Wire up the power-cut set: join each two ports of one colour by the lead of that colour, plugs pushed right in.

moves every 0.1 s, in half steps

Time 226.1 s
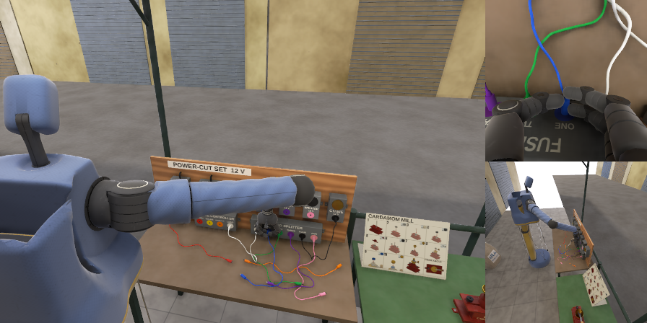C527 R536783581503599513403500523001t500485659i515504660m485514661e550642478

R503496518
R504496522
R499498498
hold
hold
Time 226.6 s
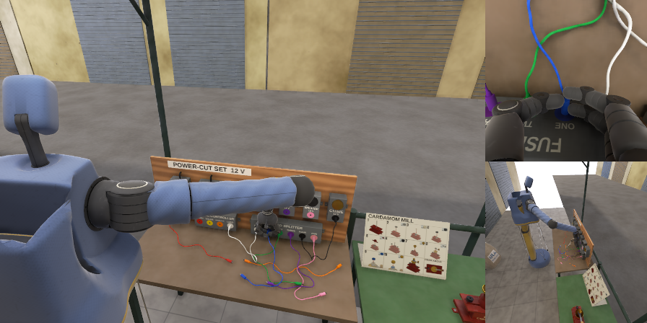C527 R536783581504599513403500524001t500485659i515504660m485514661e550642478

hold
R497496503
hold
R497496497
R499496496
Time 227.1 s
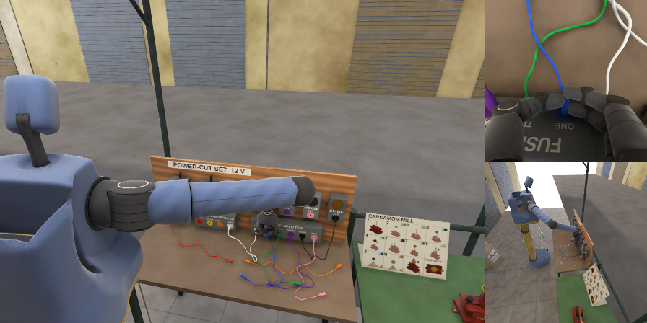C527 R536783581504599513403500524001t500485659i515504660m485514661e550642477

R499496496
hold
Rt500516490i500489493m500486492
Rt500510493i500496496m500491494
Rt500500497i500508499m500501497
Rt500493500i500514500m500506499
Rt500492500i500515501m500507500
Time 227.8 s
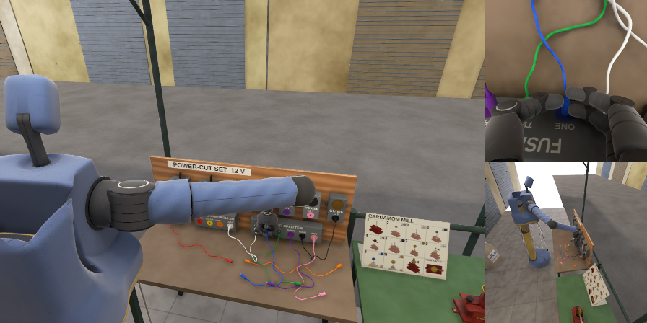C527 R536784581503599513403500524006t500484658i515511659m485515659e550642477

Rt500493501i500512501
Rt500497500i500505500
Ri500501500m500501500
hold
Rt500501500
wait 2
R497492497
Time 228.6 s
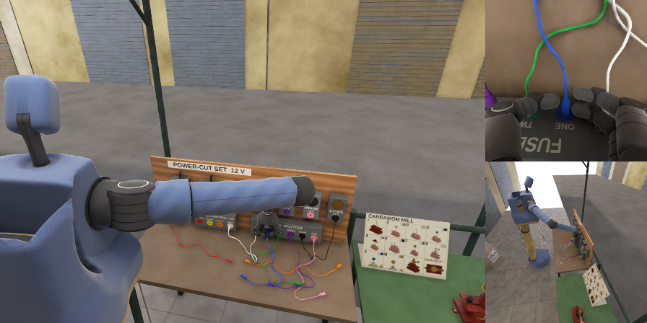C527 R536783580503599513403500524020t500478658i515521660m485521660e550642477

R497474493
R493458488500504500500
R480456478500516500500
R465464471500528500500
R452478467500542500500
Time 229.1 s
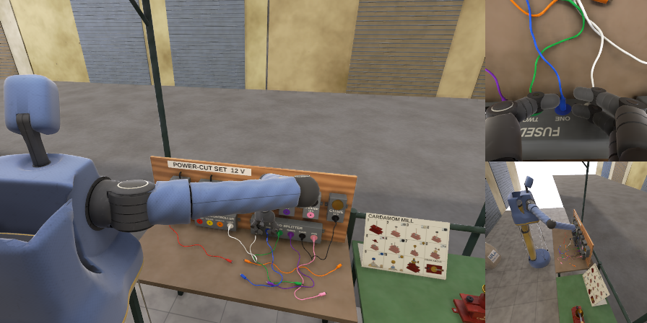C527 R531775576505599513408500538020t500478658i515521660m485521660e553639472

R444488467500550500500t500499500
R442494467500554500500e497506508
R442496467500554500500i500501500m500501500e494508513
R442496467500554500500e493510516
R443498465500554500500t500499500m500501500e493512516
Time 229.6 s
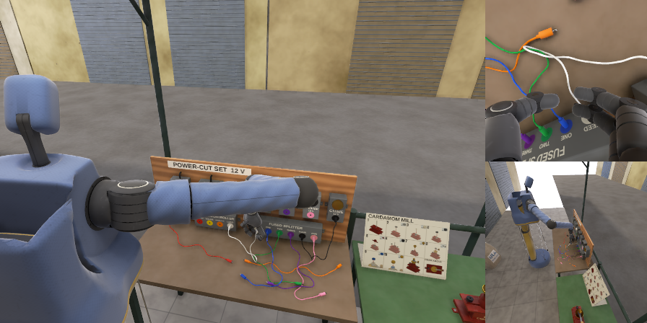C527 R518774568511599510434500575021t500477659i515521660m485521660e552640473

R445498466500554500500m500501500
R445500466498552501500t500499500i500501500m500502500
R443502465498554501500t500499500m500501500
R441502465500554500500t500498500i500502500m500501500
R444502467500554500500m500501500
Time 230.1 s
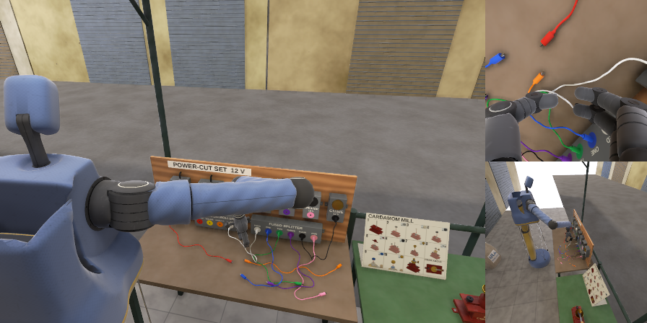C527 R502775558514599503483499599025t500476658i515523660m485523660e550644478

R444502467500554500500m500502500e488512524
R444502467500554500500i500501500e487510527
R444502467500554500500t500499500i500501500
R444504467498554501500i500501500
R444506468498552501500t500498500i500501500m500501500
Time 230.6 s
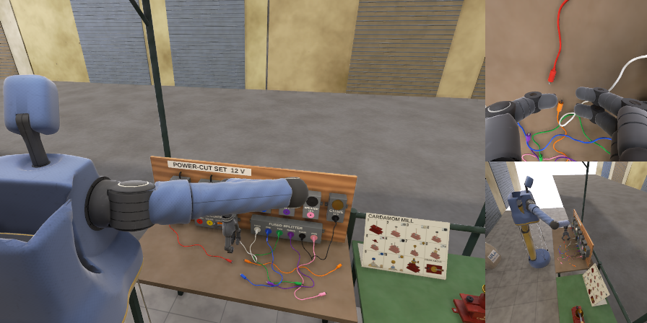C527 R487777549513599496533500594028t500474658i515524660m485524660e547648484

R449526469500550500500i500501500
R457546472500542500500
R474552483500524500500
R491544493
R497524497e495508504
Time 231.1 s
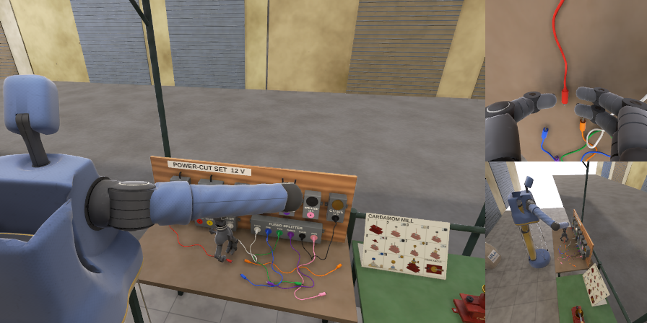C527 R480788544512599492555500583030t500473658i515525660m485525660e543656488

hold
hold
hold
hold
R497498499t500502501i500499500m500499500
R497506499t500502499i500499499m500499499
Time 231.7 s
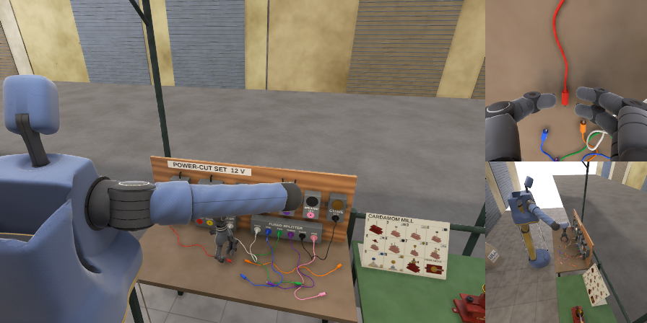C527 R480789544512599492555500584029t500473659i515525660m485525660e543656489

R497514497500498500500t500504499i500497499m500497499
R497516497500496500500t500501500i500499500m500499500
R499516496t500503499i500497499m500497499
R499514498t500499500i500500501m500500501
R497510499t500502499i500498499m500498499
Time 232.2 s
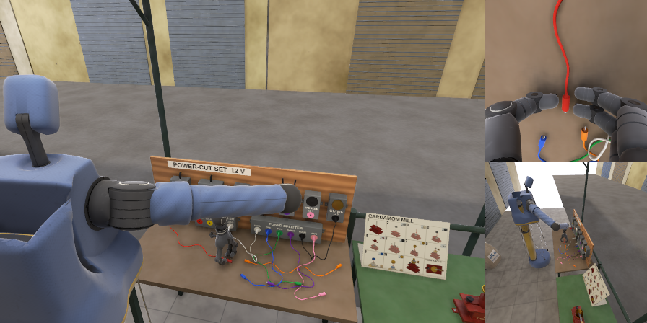C527 R480794544512599492553500585023t500477658i515522660m485523660e542658489

R497506499t500501501i500498501m500498501
R497506497t500501500i500498499m500498499
Rt500504499i500496499m500496499
Rt500501500i500499500m500499500
Rt500503499i500498500m500498499
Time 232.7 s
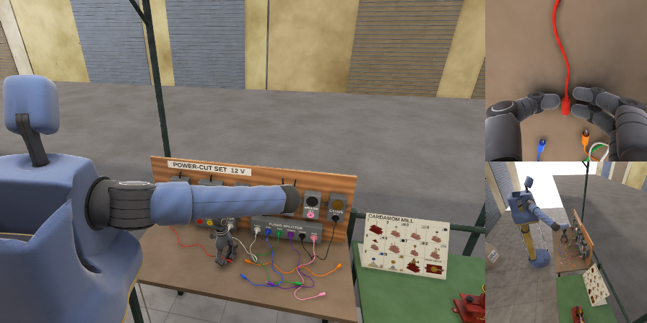C527 R479795544512599493553500585018t500479657i515519659m485520659e541659489

Rt500505498i500496499m500496499
Rt500507497i500494498m500494498
Rm500494498
Rt500504499i500495499m500495499
Rt500496503i500498503m500502502
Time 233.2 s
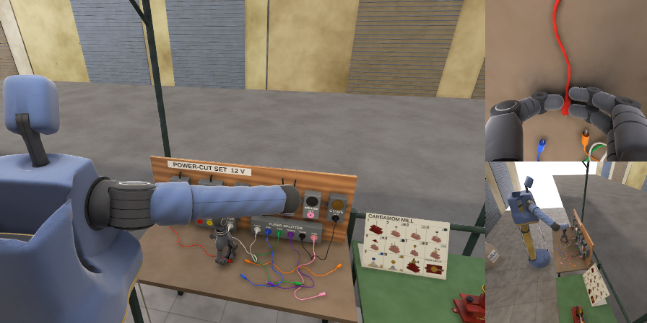C527 R479795544512599493553500585007t500485655i515513657m485515658e541659489

hold
Ri500498502
Rt500498501i500496501
Ri500496501
Ri500496500
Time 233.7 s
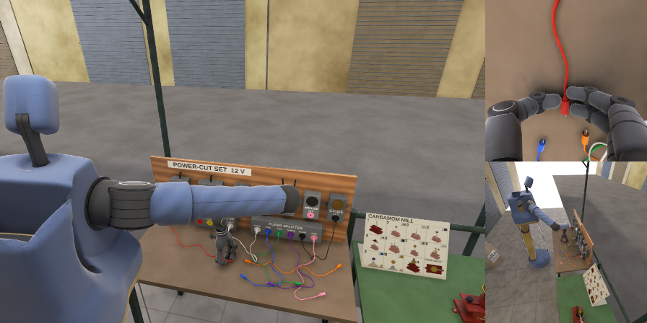C527 R479795544512599493553500585010t500481658i515509660m485517660e541659489

Ri500495500
Ri500495500
Ri500496500
Rt500505499i500499499m500497499
Rt500508497i500498498m500495498
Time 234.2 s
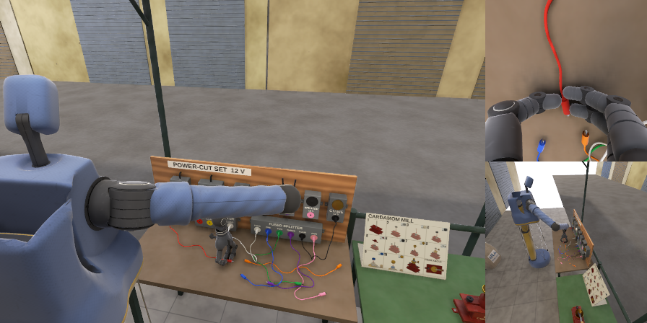C527 R479795544512599493553500585006t500482658i515504659m485516660e541659489

Rt500509496i500497497m500494497
Rt500506497i500497498m500495498
Rt500505498i500496498
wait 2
Rt500505498m500495498
hold
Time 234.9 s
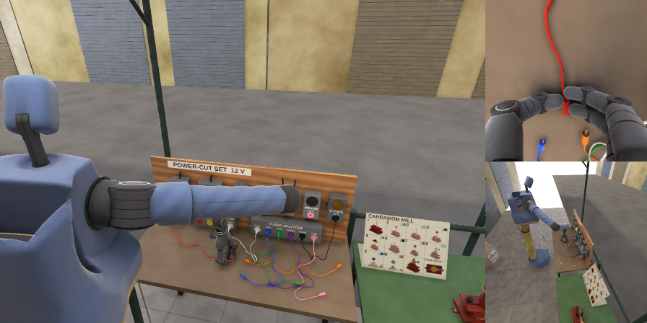C527 R479795544512599493553500585004t500484658i515505660m485515660e541659489

hold
R494470500500496500500
R485444500500490500500
R457444500500472500500t500506498i500495498m500495498
R432458497500452500500t500507497i500494497m500494497e481488540
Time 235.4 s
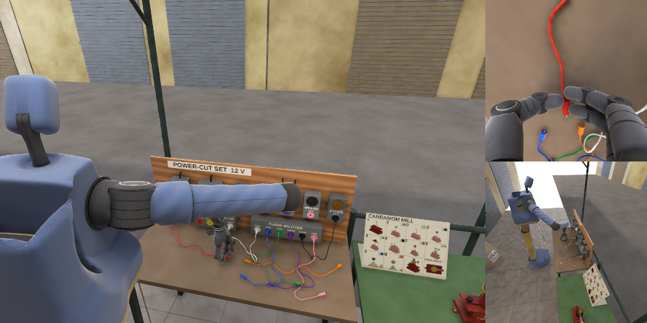C527 R475787544512599494544500590003t500485658i515506660m485515660e542656490

R418468500499444498500t500508496i500493496m500493497e472474565
R416470501499442498500i500492496m500492497e469472568
R419472502497442499500t500508496e464466572
R421474501498442501500e465472563
R423474507500444500500t500509496e461468565
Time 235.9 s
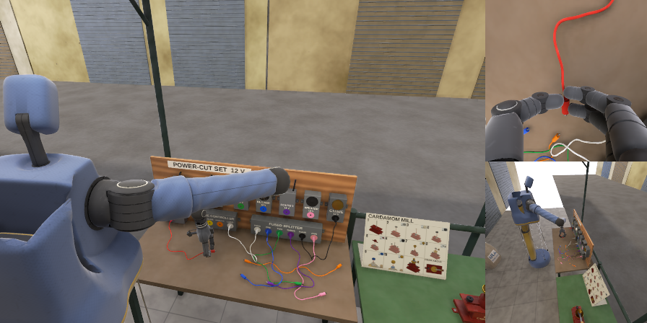C527 R456780545514599501497500600002t500485658i515505660m485514660e532649509

R429478511500444500500t500509495e457466565
R433480522500442500500i500492495m500492496e461474554
R436486530498444501500e465492542
R443490540498444501500e472498533
R450494552500444500500e471498531
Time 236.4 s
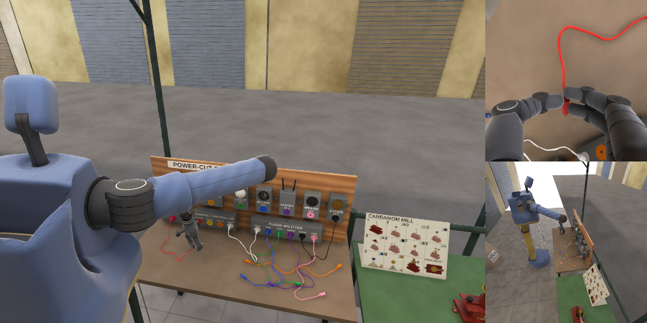C527 R436776552511599508442500581002t500485659i515505661m485514661e521644524

R460500568501444502500e479492523
R469506584501442502500e484502515
R478512595501444502500e487514510
R485516597501450502500
R490514584503464501500
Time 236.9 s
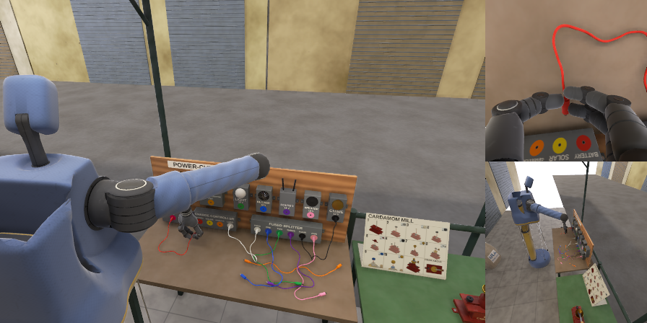C527 R429778573506599512411500546002t500485659i515505661m485514661e514645531

R497510568503478501500
R503510555503488501500
R507508551503494501500t500508496i500493496m500493497
R508508546t500509495i500492495m500492496e488502509
R507508540t500508496i500493496m500493497
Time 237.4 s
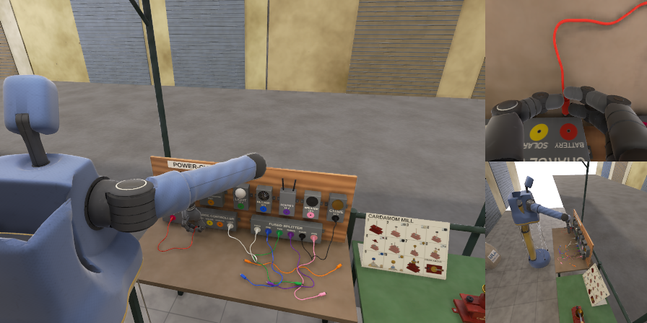C527 R430782591503599513405499531002t500485659i515505661m485514661e511646534

R503502525t500507497i500494497m500494497
hold
R499496498t500507496
Ri500493496
hold
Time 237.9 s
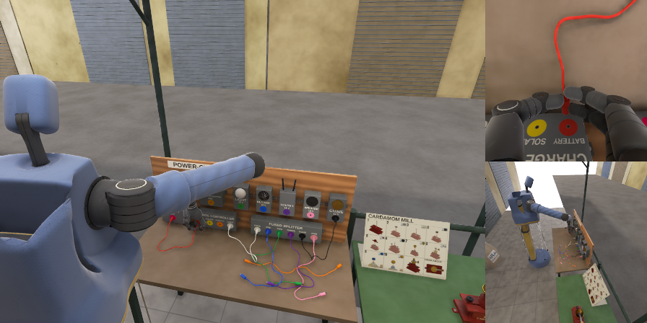C527 R431783595503599514405498531002t500485659i515505661m485514661e510646534

hold
R498498501499498498500
R497498503
R499496507502498499500
R499496509502496499500
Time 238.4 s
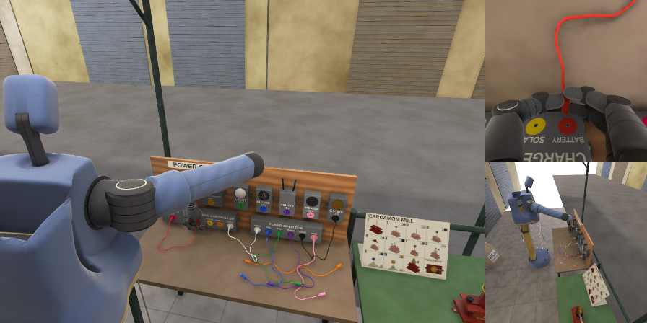C527 R431783596503599514405499530002t500485659i515505661m485514661e509646535

R499496509
R499496509499498498500
R499496509499498498500
R497498510502496499500
R498498512
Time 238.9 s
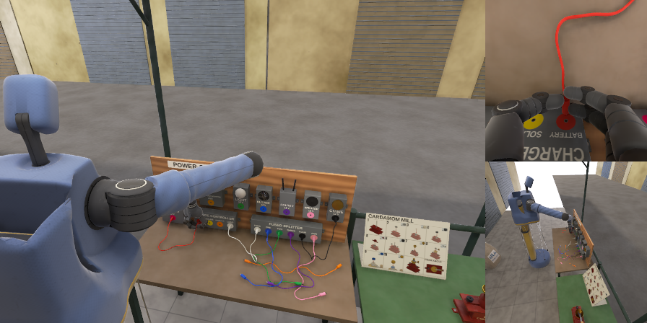C527 R431783599504599514404500527002t500485659i515505661m485514661e508646536

R499496509
R499496509
R501496508
R502496510
R502496510
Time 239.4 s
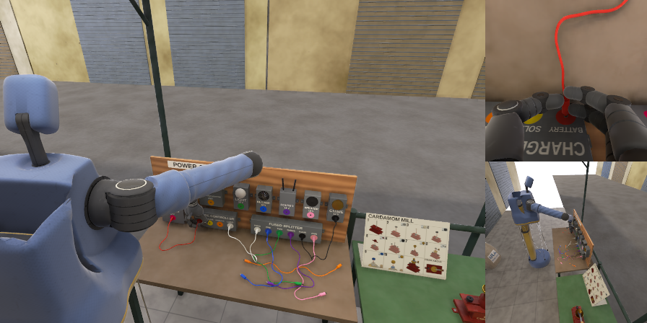C527 R432783602503599515404499527002t500485659i515505661m485514661e507646536

R499498509
R499498509
R500496511
R497496497t500508495m500493496
R497496493i500492495
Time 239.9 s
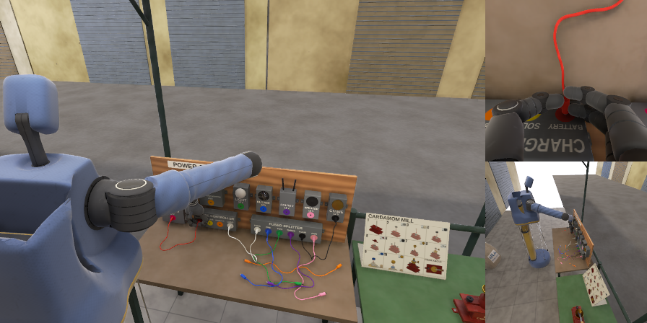C527 R432783603504599515404499527002t500485659i515505661m485514661e507646537

hold
hold
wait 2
Rt500510495i500491495m500492496
R497498497499500498500t500511493i500490494m500490495
hold
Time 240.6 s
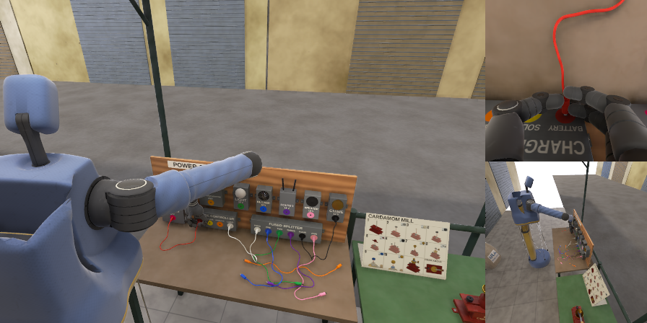C527 R432783603504599514404500527002t500485659i515505661m485514661e507646537

R498500501t500512493i500490494
R500500504
R499498509
R501496513t500514492i500488493m500488494
R501498514t500515491i500487492
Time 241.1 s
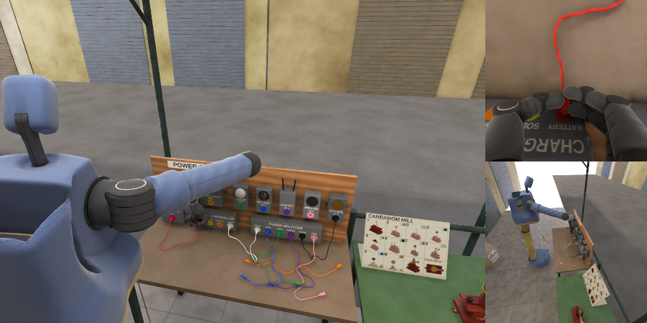C527 R432783604504599514404500527002t500485659i515505661m485514660e506646537

R501498514t500516490i500486491m500486493
R503498518
R502498516
R503498518
R497498499500500500500
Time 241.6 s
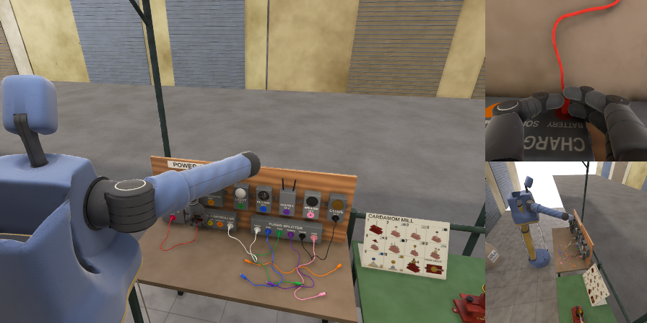C527 R432783605504599514404500526001t500485659i515504661m485514661e505646538

hold
hold
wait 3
R500498500
R503498501
Rt500511493i500494494m500491495
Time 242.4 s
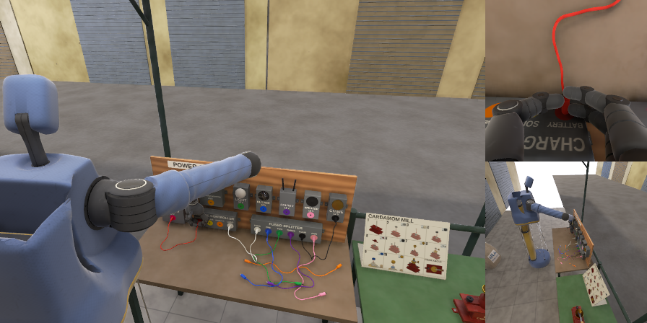C527 R432783605504599514404500526001t500485659i515504661m485514661e506646537

R503498501t500501498i500507498m500499498
Rt500493500i500515500m500506499
Rt500492501i500515499m500506499
Rt500492501i500512500m500506500
Rt500497500i500505500m500503501
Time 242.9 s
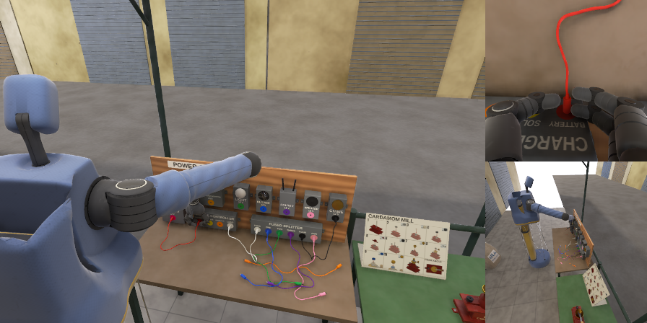C527 R433784606504599514404500526019t500478659i515520660m485520660e506646537

Ri500501500m500501500
hold
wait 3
R497494497
R494476490
R493456481500498500500
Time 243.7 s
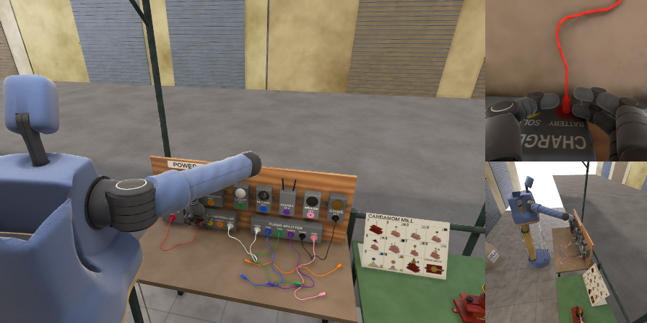C527 R432782605504599514404500527021t500477659i515521660m485521660e507645537

R498438473500492500500
R507428463499486498500e533456480
R515416451497476499500e546446469
R522404442496468500500e555438459
R527398438496466500500e561440448
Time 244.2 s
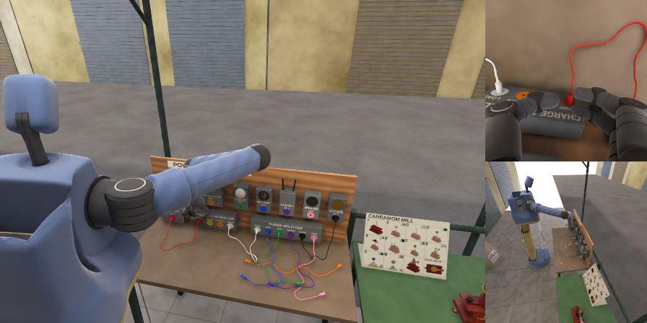C527 R435762594502599514400500510021t500477659i515521660m485521660e517632530

R528398435496464500500e558438445
R527396438496464500500e553438444
R529400437494464500500
R535396441493460499500
R541396445495458498500t500499499i500501500m500501500e548442431
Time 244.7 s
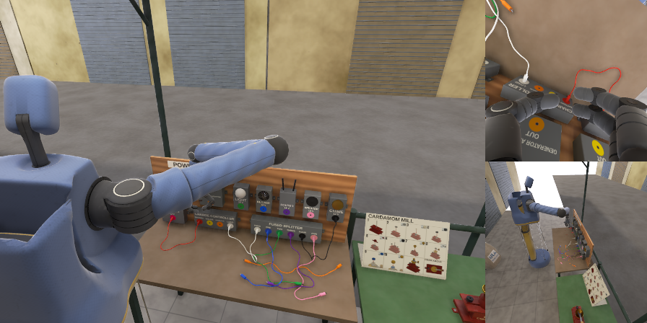C527 R444734577497599512403500475021t500478659i515521660m485521660e532617513

R546398449495454498500
R553400455493452499500t500497500i500503500m500503500
R560402461492448497500i500502500
R566404465494446496500t500497500i500503500m500504500e537462425
R571408472494446496500e532466429
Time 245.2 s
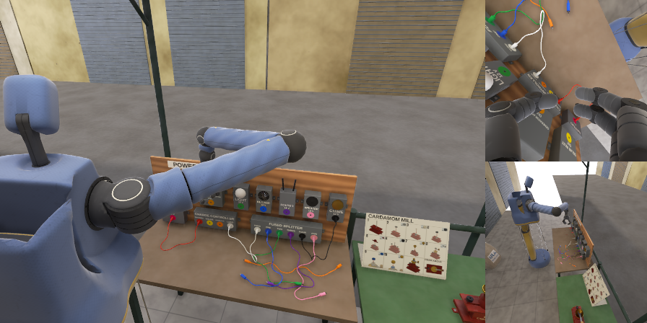C527 R457711567495600507421501439026t500475659i515523660m485524660e544604493

R572414476494446496500t500497500i500504500m500503500e527468433
R564426481496452495500t500497500
R555436487496458495500m500502500e515470455
R551442488496462495500t500497500i500503500m500503500e507458463
R549444489497464497500e503446460
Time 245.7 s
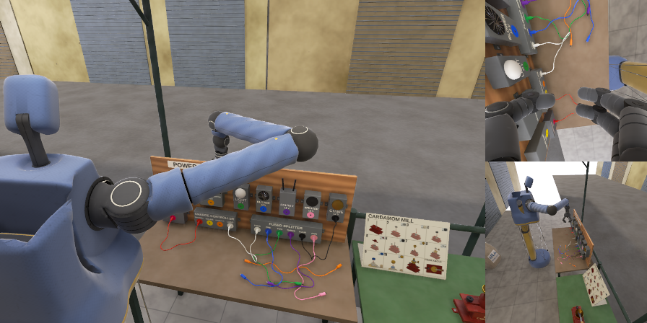C527 R476690561496600502459500409035t500471658i515528660m485528660e549595478

R549446487499464496500e501444459
R549446487499464496500t500497500i500502500m500502500e499444460
R548444485498464494500i500502500m500502500e499446460
R548444485498464494500m500502500e495446461
R547446488499464496500t500498500i500502500m500502500e493448462
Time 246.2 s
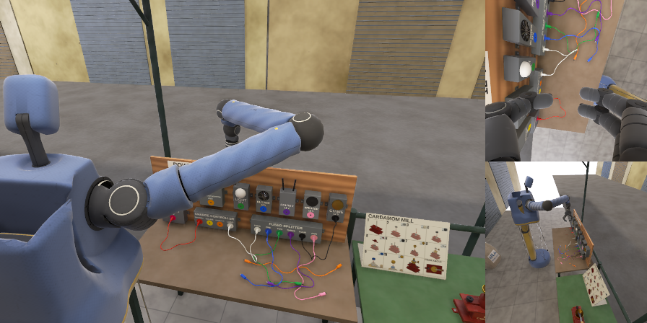C527 R490676557498600500492500400041t500467658i515531660m485531660e548579467

R543448489499468496500e494454464
R536456488499472496500e494462470
R520472492499482496500e497478482
Re500494494
R497498499
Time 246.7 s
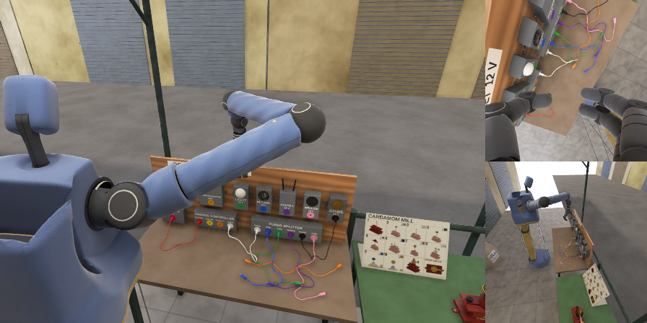C527 R499667556500600500513500401044t500466658i515532660m485532660e547571460

hold
hold
R497496497 B500499501
B499496503
B498493505
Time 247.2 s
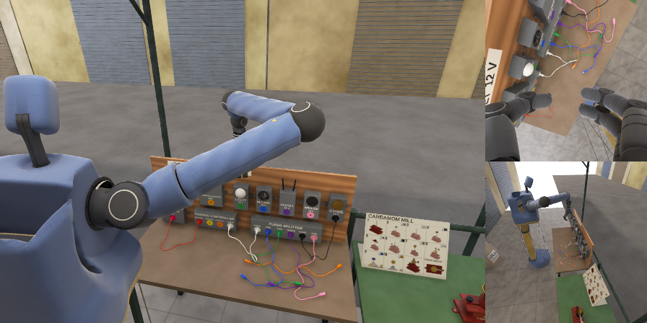C527 R499667556500600499513499401044t500466658i515532660m485532660e547570461

B498491506
B498488508
B497484510
B496482513
B496480514
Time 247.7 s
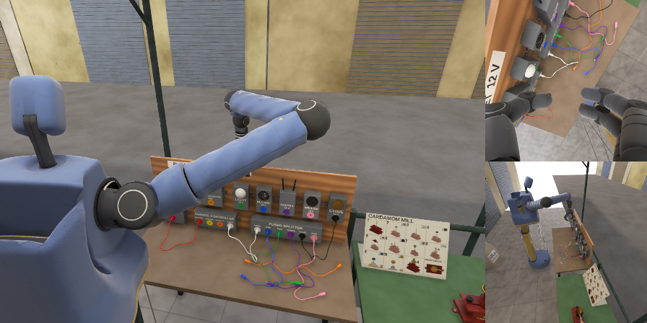C527 R501668558500600499516499401044t500466658i515532660m485532660e553571465

B496477516
B495474518
B494471519
B494469520
B494467522
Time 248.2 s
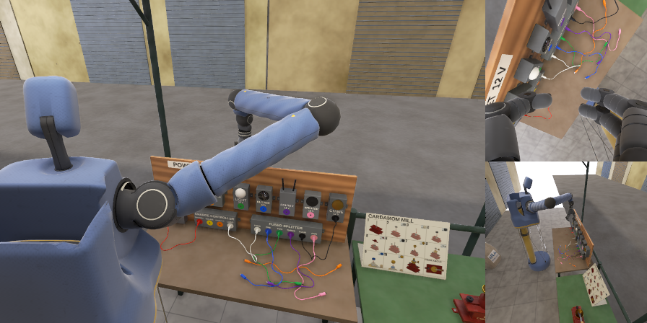C527 R505668563500600499523499403044t500466658i515532660m485532660e563571474

B493466524
B493464525
B493461526
B493460527
B492459529
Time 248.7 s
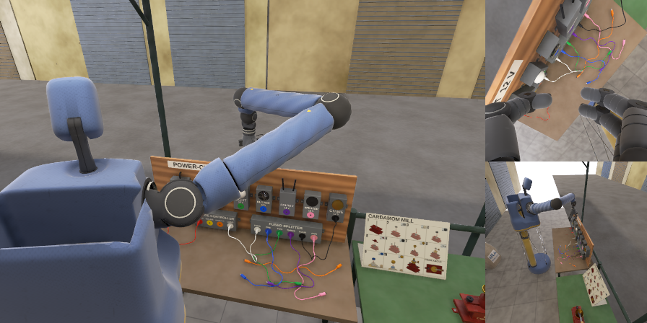C527 R510667570501600499531499405044t500466658i515532660m485532660e576570488

B492457529
B492456530
B492455531
B492455531
B492454531
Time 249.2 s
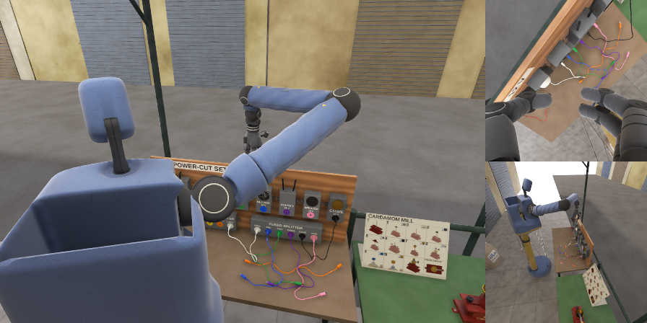C527 R515668581500600499542499409044t500466658i515532660m485532660e590570506

B491454531
B491454532
B492453532
B492453532
B491454531
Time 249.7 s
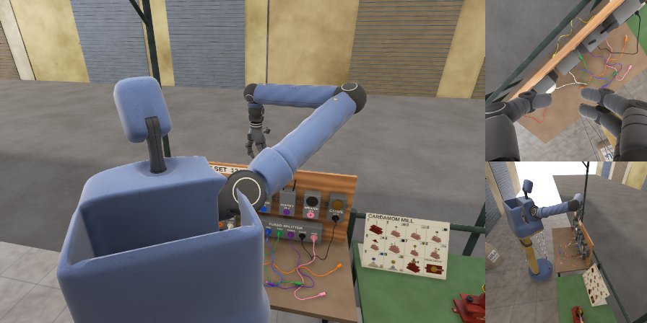C527 R519667590501600500552499414044t500466658i515532660m485532660e603570526

B491455531
B492456530
B492456530
B492457529
B493459528
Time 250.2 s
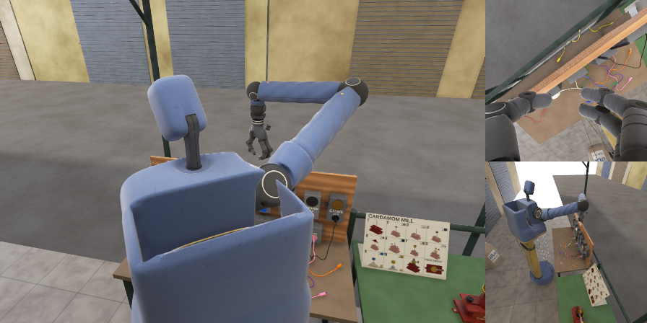C527 R522668602501600500562499422044t500466658i515532660m485532660e612570546

B493460527
B493461526
B493463525
B493466524
B494468522
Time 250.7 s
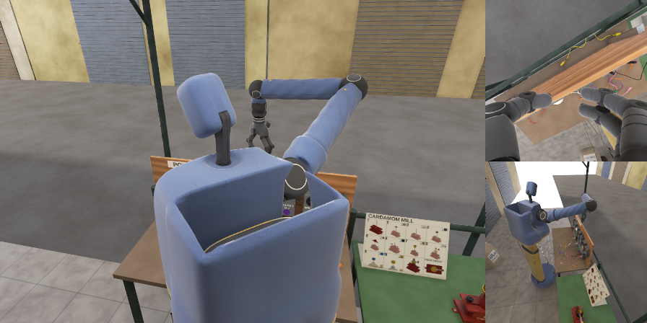C527 R523668611501600500569499428044t500466658i515532660m485532660e619570564

B494470521
B495472519
B495474518
R499496496501500502500 B495476516
B496479514
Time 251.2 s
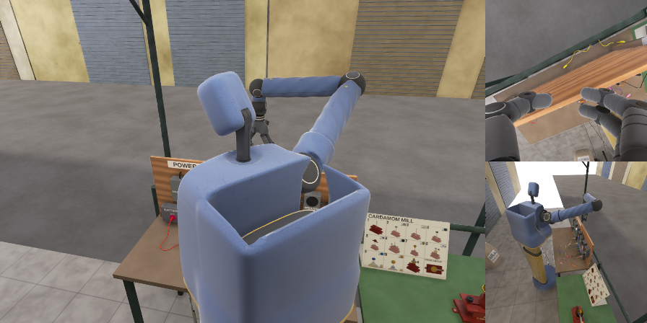C527 R524668618500600500574500433044t500466658i515532660m485532660e622571578

R500496496 B497482512
B497485510
B497488508
B498491507
B499494505
